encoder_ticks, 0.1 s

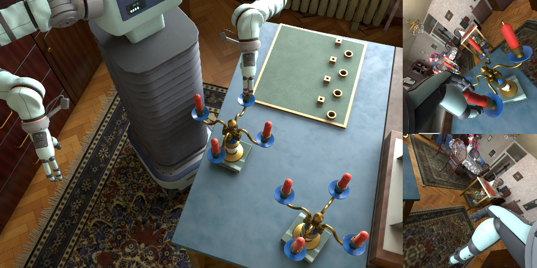R joints -29 90 31 125 84 -80 81, 360 -471 336, 0 0 -100, 90 -43 0, 81, tips 12 -8 104, 17 86 105, 4 87 105. L joints 38 46 -36 126 69 -95 59, 432 122 272, 9 1 -100, -84 54 -7, 35, tips 13 -15 105, 20 -63 105, 6 -63 105. Torso joints 353. Base. Camera 986 -366 1258, -44 24 -87, 57 82 -6
1714,3073,2399,3467,3007,1138,2970,81,12,-8,104,17,86,105,4,87,105,2481,2571,1638,3481,2833,970,2725,35,13,-15,105,20,-63,105,6,-63,105,353,0,0,2048

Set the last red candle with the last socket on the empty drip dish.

1714,3073,2399,3467,3007,1139,2970,81,12,-8,104,17,87,105,4,87,105,2489,2574,1640,3485,2845,961,2733,34,13,-15,105,20,-64,105,6,-63,105,353,0,0,2048
